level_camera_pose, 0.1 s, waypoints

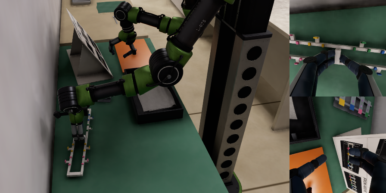R -141 739 1343, -44 89 -10, -87 -45 -18, 49, tips 0 -34 132, 12 33 133, -12 33 134. L -262 827 839, 1 100 -6, -6 6 100, 8, tips 0 12 145, 12 -13 147, -12 -13 147. Base. Camera 864, 0 60 80, 100 0 0
R465685586456589490413455482049t500500500i500500500m500500500 L434707460501600494494506600008t500500500i500500500m500500500 B500500500

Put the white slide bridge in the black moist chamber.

R465685586456590491412455481050t500499499i500501499m500501499 L434700460500600494494506600000t500484492i500512495m500514495
